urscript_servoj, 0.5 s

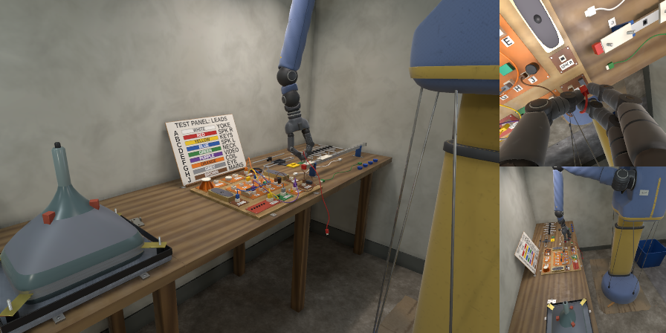R joints 53 114 -133 109 -23 5 -83, -83 -728 865, -14 21 -97, -91 36 21, 0, tips 0 -9 175, 15 16 179, -15 0 174. Torso joints 922. Base. Camera 956 209 1232, -59 -75 -29, -79 61 0
servoj([0.9212, 1.9961, -2.3274, 1.8991, -0.3938, 0.0941, -1.4543])
rq_move(255)
set_thumb([0.000, -0.009, 0.175])
set_index([0.015, 0.016, 0.179])
set_middle([-0.015, 0.000, 0.174])
set_torso([0.922])
set_base([0.000, 0.000, 0.0000])

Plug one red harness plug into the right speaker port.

servoj([0.8907, 1.8823, -2.3476, 1.7700, -0.3170, 0.1531, -1.4058])
set_thumb([0.000, 0.014, 0.162])
set_index([0.015, -0.010, 0.168])
set_middle([-0.015, -0.010, 0.169])
